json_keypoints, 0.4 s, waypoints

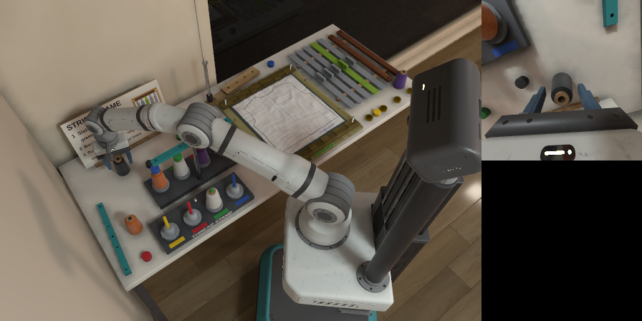R 756 -191 854, 0 1 -100, 90 44 0, 64. Base. Camera 213 562 1998, 9 -57 -82, -99 -10 -4
{"arm": {"points": [756.6, -192.2, 973.6, 718.5, -209.8, 853.7, 793.6, -173.1, 853.6]}, "base": [0.0, 0.0, 0.000]}

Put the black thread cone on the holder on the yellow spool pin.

{"arm": {"points": [756.5, -192.1, 973.9, 735.6, -201.3, 854.0, 776.2, -181.5, 853.9]}, "base": [0.6, 0.0, 0.000]}
